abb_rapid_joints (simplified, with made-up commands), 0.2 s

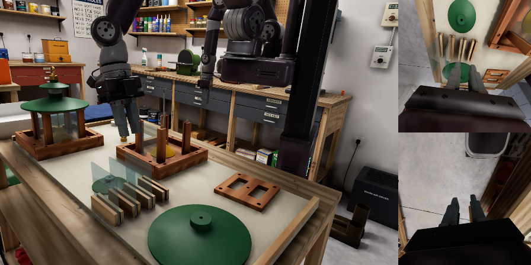R joints 2 30 49 96 3 5 -18, 361 -200 912, 0 0 -100, -22 98 0, 28. L joints 64 36 36 76 -25 41 123, 183 579 982, -30 3 -95, -23 -97 4, 22. Torso joints 843. Base. Camera -225 1024 1175, 42 -85 -31, -88 -46 7
T_ROB_R: MoveAbsJ [2.5,29.7,48.9,96.3,3.1,4.9,-18.2], v10, fine, tool0;
T_ROB_R: g_MoveTo 28.3;
T_ROB_L: MoveAbsJ [63.8,36.2,36.5,75.9,-25.3,40.5,123.2], v10, fine, tool0;
T_ROB_L: g_MoveTo 22.0;
Set_torso [843.4];
Set_base [0.0,0.0,0.0];

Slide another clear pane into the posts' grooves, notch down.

T_ROB_R: MoveAbsJ [2.5,29.8,48.9,96.3,3.0,4.8,-18.2], v10, fine, tool0;
T_ROB_L: MoveAbsJ [65.7,39.6,36.5,73.2,-27.1,39.2,122.9], v150, fine, tool0;
